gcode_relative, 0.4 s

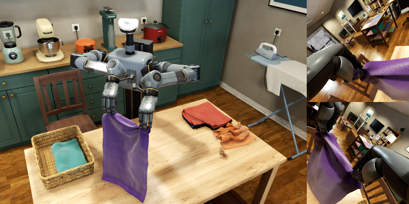R 637 185 1222, 24 6 -97, 94 23 24, 1, tips 17 36 124, 24 54 125, 6 52 125, -13 48 121. L 686 369 1221, 24 6 -97, -95 -21 -24, 0, tips 17 -36 124, 24 -52 125, 6 -53 125, -13 -48 121. Base. Camera 1533 719 1915, -80 -29 -53, -36 93 3

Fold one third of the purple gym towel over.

T1 G91 G1 X0.4 Y0.4 Z30.1 A0.0 B0.0 C0.0 S0.0
T2 G91 G1 X0.3 Y0.0 Z29.8 A0.0 B0.0 C0.0 S0.0
